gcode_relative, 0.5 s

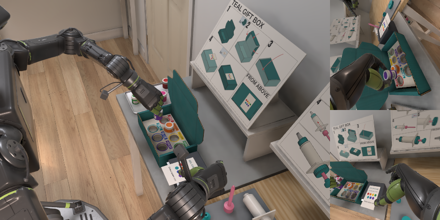R 509 -319 226, 5 74 -67, 100 -8 -1, 64, tips 15 -6 124, 16 101 125, 6 44 74, -10 40 66, -21 39 59. L 517 53 111, 48 14 -87, -28 96 0, 17, tips 15 -24 124, 16 -67 125, 7 -45 63, -10 -42 56, -22 -41 51. Base. Camera 227 -794 951, 26 68 -68, 93 -36 -1

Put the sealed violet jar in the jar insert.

T1 G91 G1 X0.0 Y-0.4 Z-0.1 A0.0 B0.0 C0.0 S63.6
T2 G91 G1 X-22.3 Y-91.5 Z-23.2 A-0.1 B0.2 C-5.4 S1.8
